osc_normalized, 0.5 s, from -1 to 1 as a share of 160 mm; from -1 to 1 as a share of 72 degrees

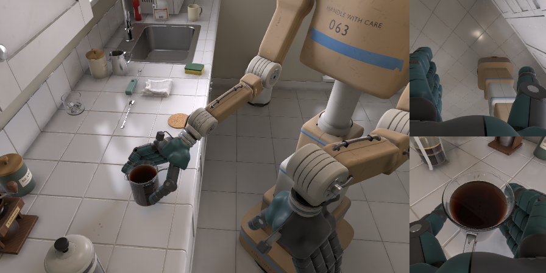R 754 -213 71, 86 -5 -51, -5 -100 0, 99, tips 0 -65 180, 43 60 184, 14 60 184, -14 60 184, -43 60 184. L 653 242 181, 0 0 -100, 0 -100 0, 156, tips 0 97 180, 43 -93 183, 14 -93 183, -14 -93 183, -43 -93 183. Camera 999 372 817, -48 -57 -67, -76 65 0

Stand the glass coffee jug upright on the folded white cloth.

[0.015, -0.002, -0.008, 0.000, 0.000, 0.000, 0.11, 0.000, 0.042, 0.000, 0.000, -0.033, -0.005, 0.000, -0.033, -0.005, 0.000, -0.029, -0.003, 0.000, -0.033, -0.005, -0.002, 0.001, 0.001, 0.000, 0.000, 0.000, -1.00, 0.000, 0.000, 0.000, 0.000, 0.000, 0.000, 0.000, 0.000, 0.000, 0.000, 0.000, 0.000, 0.000, 0.000, 0.000]
